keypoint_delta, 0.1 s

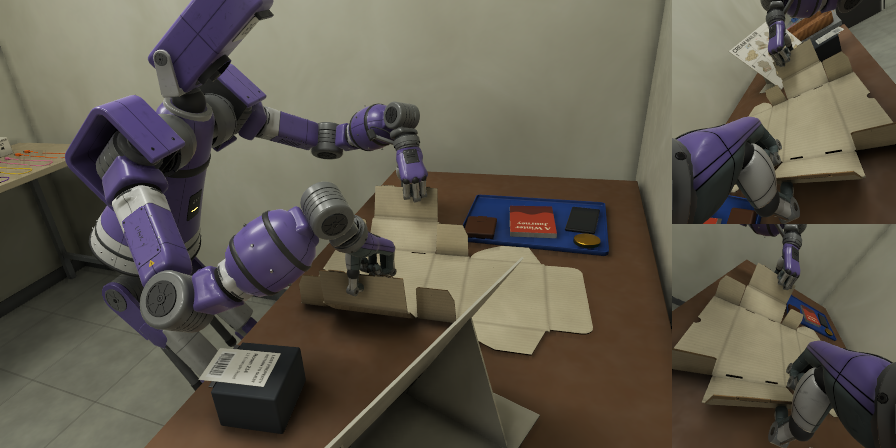R 8 500 759, -3 100 -3, 69 4 72, 8, tips 16 20 107, 21 42 64, 6 44 74, -10 40 67. L 128 500 1112, 0 100 3, -11 -3 99, 8, tips 16 -20 107, 20 -42 63, 7 -44 74, -10 -40 67. Base. Camera 611, -5 43 90, 99 11 0

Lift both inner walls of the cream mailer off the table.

R507489519502500502496499496t500501500i500500500m500500500r500500499 L494489481500500495499499504t500499499i500500500m500500500r500500500 B500500500
